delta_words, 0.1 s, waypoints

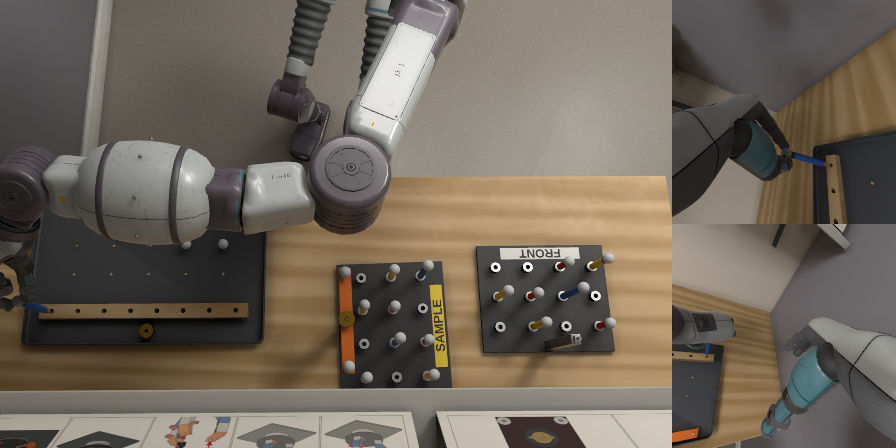R -646 838 318, 0 100 0, -47 0 -88, 119, tips 21 -14 152, 30 130 154, 6 130 155. L -515 999 151, 9 90 -42, 88 13 46, 2, tips 20 -43 153, 24 -74 155, 9 -56 78. Camera 1154, 0 96 27, 100 0 0

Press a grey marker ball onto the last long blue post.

R down 1 tipaway 0i500500500m500500500 L right 40 up 80 tipaway 0 close 1t502487496i501514495m500500500
